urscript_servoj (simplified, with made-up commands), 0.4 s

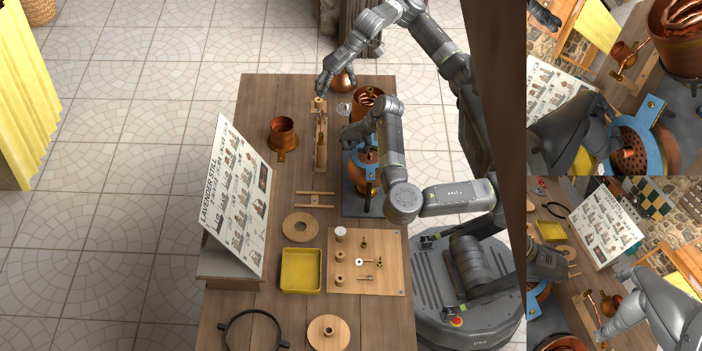R joints 136 61 -93 110 97 -77 32, 482 -235 322, 3 2 -100, 94 34 3, 96, tips 15 -13 123, 24 106 124, 6 107 126, -10 40 66, -21 39 59. L joints 100 6 -75 104 62 -97 56, 445 -85 176, 0 19 -98, -84 54 10, 6, tips 17 -31 107, 18 -60 109, 6 -44 66, -10 -42 59, -21 -41 53. Torso joints 185. Base. Camera 785 1254 1636, -2 -66 -75, -99 10 -5
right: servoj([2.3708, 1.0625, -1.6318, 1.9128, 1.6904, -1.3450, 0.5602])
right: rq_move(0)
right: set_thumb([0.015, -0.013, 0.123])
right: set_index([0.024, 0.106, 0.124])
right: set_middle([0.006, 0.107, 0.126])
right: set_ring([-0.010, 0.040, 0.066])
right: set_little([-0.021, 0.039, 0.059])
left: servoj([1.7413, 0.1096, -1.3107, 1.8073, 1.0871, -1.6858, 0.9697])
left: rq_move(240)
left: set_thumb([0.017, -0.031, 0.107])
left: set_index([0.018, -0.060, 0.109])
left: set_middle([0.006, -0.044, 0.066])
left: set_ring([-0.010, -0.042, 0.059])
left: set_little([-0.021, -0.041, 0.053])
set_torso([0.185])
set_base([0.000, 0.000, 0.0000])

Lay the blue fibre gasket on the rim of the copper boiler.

right: set_little([-0.021, 0.039, 0.060])
left: servoj([1.7454, 0.0985, -1.3228, 1.7960, 1.0871, -1.6981, 0.9624])
left: rq_move(255)
left: set_thumb([0.017, -0.034, 0.104])
left: set_index([0.019, -0.055, 0.106])
left: set_ring([-0.010, -0.042, 0.058])
set_base([0.000, 0.000, 0.0002])
